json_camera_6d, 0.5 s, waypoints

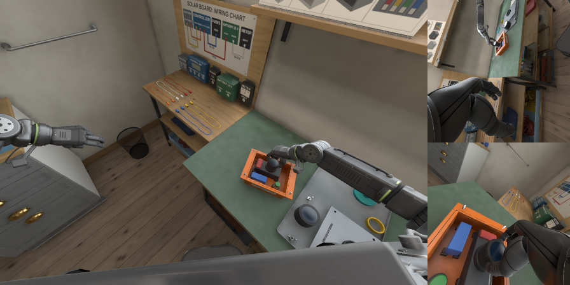R 270 91 704, -2 62 78, -69 -58 44, 26, tips 12 12 105, 12 64 105, 5 38 53, -9 36 47, -18 35 42. L -438 9 554, -7 22 97, -98 14 -10, 56, tips 13 -5 105, 20 -74 106, 5 -74 106, -8 -34 55, -18 -33 50. Base. Head -5 52. Camera 1536, 0 -61 -79
{"right": {"position": [0.270, 0.091, 0.704], "rotation": [-0.725, 0.532, -0.438, -0.689, -0.575, 0.442], "gripper": 0.026, "thumb": [0.012, 0.012, 0.105], "index": [0.012, 0.064, 0.105], "middle": [0.005, 0.038, 0.053], "ring": [-0.009, 0.036, 0.047], "little": [-0.018, 0.035, 0.042]}, "left": {"position": [-0.438, 0.009, 0.554], "rotation": [0.158, 0.965, -0.210, -0.985, 0.139, -0.103], "gripper": 0.056, "thumb": [0.013, -0.005, 0.105], "index": [0.020, -0.074, 0.106], "middle": [0.005, -0.074, 0.106], "ring": [-0.008, -0.034, 0.055], "little": [-0.018, -0.033, 0.050]}, "base": [0.000, 0.000, 0.000], "head": [-0.088, 0.911]}

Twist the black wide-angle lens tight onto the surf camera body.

{"right": {"position": [0.271, 0.090, 0.705], "rotation": [-0.973, 0.171, -0.158, -0.231, -0.774, 0.589], "gripper": 0.011, "thumb": [0.015, 0.040, 0.097], "index": [0.016, 0.037, 0.097], "middle": [0.005, 0.038, 0.053], "ring": [-0.009, 0.036, 0.046], "little": [-0.018, 0.035, 0.042]}, "left": {"position": [-0.438, 0.009, 0.555], "rotation": [0.159, 0.965, -0.209, -0.985, 0.140, -0.102], "gripper": 0.056, "thumb": [0.013, -0.005, 0.105], "index": [0.020, -0.074, 0.106], "middle": [0.005, -0.074, 0.106], "ring": [-0.008, -0.034, 0.055], "little": [-0.018, -0.033, 0.050]}, "base": [0.000, 0.000, 0.000], "head": [-0.088, 0.911]}
